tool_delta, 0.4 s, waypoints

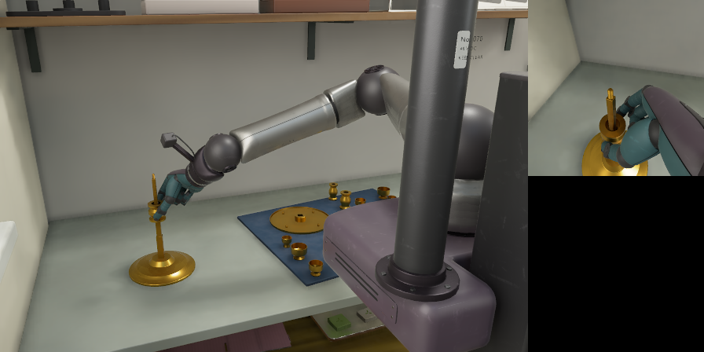R -248 419 948, -57 80 -16, -28 -1 96, 20, tips 16 23 124, 16 69 125, 6 45 63, -10 43 56, -22 42 51. Base. Camera 569, 0 34 94, 100 1 0

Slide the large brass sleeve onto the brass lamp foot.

R479500528500500500485t502519495i502484496m500499501r500500500l500500500 B500500500
